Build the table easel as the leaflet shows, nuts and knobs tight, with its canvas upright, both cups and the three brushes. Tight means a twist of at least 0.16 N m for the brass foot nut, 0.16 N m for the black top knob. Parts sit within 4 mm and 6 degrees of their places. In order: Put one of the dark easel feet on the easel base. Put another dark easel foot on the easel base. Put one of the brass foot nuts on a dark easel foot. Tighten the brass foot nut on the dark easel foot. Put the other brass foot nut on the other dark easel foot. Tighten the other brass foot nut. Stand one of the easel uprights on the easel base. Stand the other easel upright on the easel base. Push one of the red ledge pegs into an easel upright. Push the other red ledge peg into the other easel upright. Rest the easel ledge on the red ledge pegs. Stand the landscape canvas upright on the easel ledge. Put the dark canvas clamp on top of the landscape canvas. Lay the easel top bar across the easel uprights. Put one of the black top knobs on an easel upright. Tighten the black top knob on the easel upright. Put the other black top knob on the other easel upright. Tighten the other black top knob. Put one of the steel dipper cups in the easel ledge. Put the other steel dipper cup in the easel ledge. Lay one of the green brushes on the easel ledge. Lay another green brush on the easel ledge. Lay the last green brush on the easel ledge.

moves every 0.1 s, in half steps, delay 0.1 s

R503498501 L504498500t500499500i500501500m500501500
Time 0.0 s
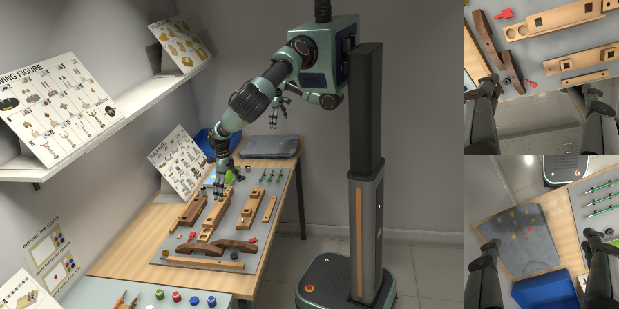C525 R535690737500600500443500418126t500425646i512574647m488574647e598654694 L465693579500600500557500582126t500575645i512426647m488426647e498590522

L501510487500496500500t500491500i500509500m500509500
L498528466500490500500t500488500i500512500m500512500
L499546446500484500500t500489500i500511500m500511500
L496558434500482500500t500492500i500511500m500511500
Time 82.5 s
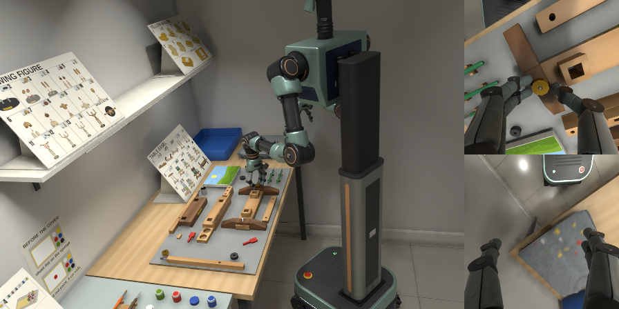C525 R569708759500600500422500437126t500425646i512574647m488574647e617672700 L493733647500600500445500417029t500524646i512477647m488477647e539667582

L502498499500380500500
L502498499500382500500
L504498498500384500500
L504498498500382500500
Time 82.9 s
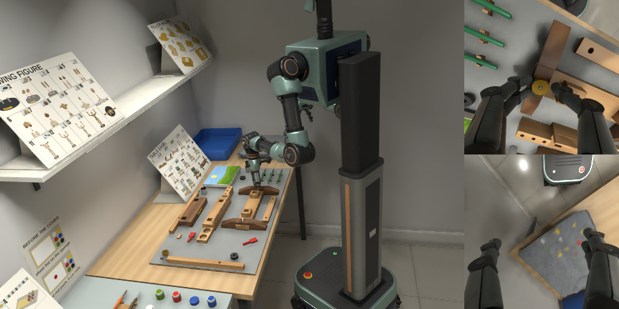C525 R569708759500600500422500437126t500425646i512574647m488574647e617672700 L494733647500600500517500401029t500524646i512477647m488477647e539667582

L504498498499380503500
L503498501499384503500
L503500501500382500500
L503500501500382500500
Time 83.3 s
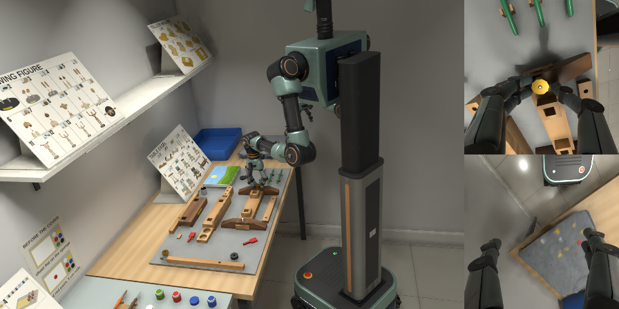C525 R569708759500600500422500437126t500425646i512574647m488574647e617672700 L494732647500600499585500448029t500524646i512477647m488477647e540667583

L500498500500382500500
L500498500501390502500t500495500i500505500m500504500
L502498499501430502500i500506500m500505500
L504498498500472500500t500495500m500505500
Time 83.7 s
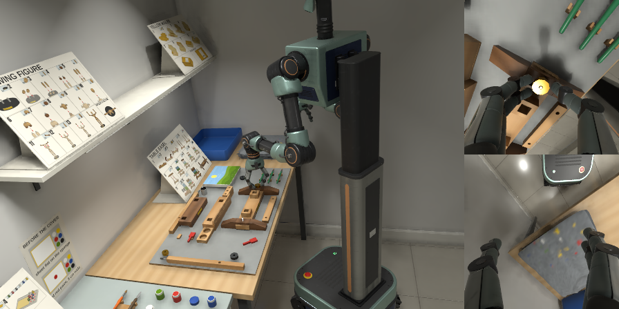C525 R569708759500600500422500437126t500425646i512574647m488574647e617672700 L494733648500600500594500535026t500522646i512479647m488479647e540667583

L502498499t500498499i500502499m500501499
Lt500494498i500505498m500503499
Lt500490496i500508497m500506498
Lt500489496m500507498
Li500508497m500507498
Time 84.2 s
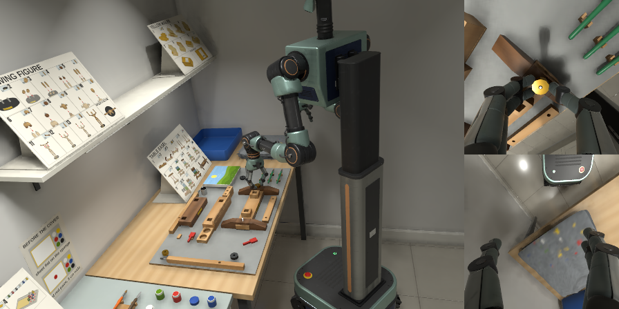C525 R569708759500600500422500437126t500425646i512574647m488574647e617672700 L494733648500600500592500540019t500519645i512482647m488482646e540667583

Lt500489496i500510497m500508498
Lt500491497i500508497m500506498
Lt500493498i500507498m500505499
L500498500500508500500i500506498m500504499
L500498500500548500500
L500498500502590499500
L500498500502612499500
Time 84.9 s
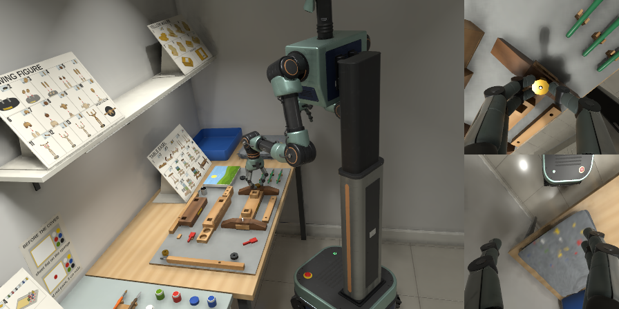C525 R569708759500600500422500437126t500425646i512574647m488574647e617672700 L494733648500600499598500518019t500519645i512482646m488482646e540667583

L501498497503618501500
L501498497501616502500t500491497m500505498
L500498500500618500500i500507498m500506498
L500498500500618500500i500506498m500505498
